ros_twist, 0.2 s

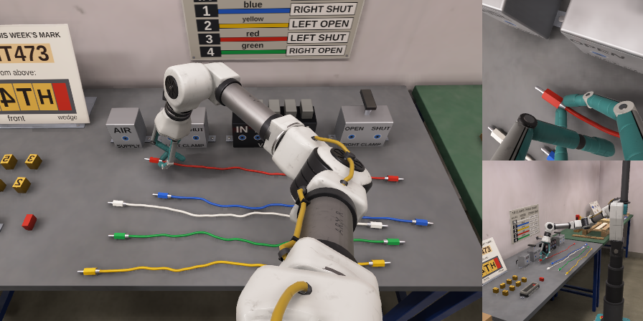R 638 -38 890, 11 37 -92, -27 -88 -39, 35, tips 0 53 154, 9 2 200, -8 2 200. Base. Camera 40 -193 1594, 62 -7 -78, -13 -99 -2

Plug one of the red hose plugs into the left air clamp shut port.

twist: {linear: {x: -0.007, y: -0.048, z: 0.063}, angular: {x: 0.00, y: 0.00, z: -0.66}}
gripper: {position: 0.019}
thumb: {thumb_x: 0.000, thumb_y: 0.000, thumb_z: 0.000}
index: {index_x: 0.000, index_y: 0.000, index_z: 0.000}
middle: {middle_x: 0.000, middle_y: 0.000, middle_z: 0.000}
cmd_vel: {linear: {x: 0.000, y: 0.000}, angular: {z: 0.00}}
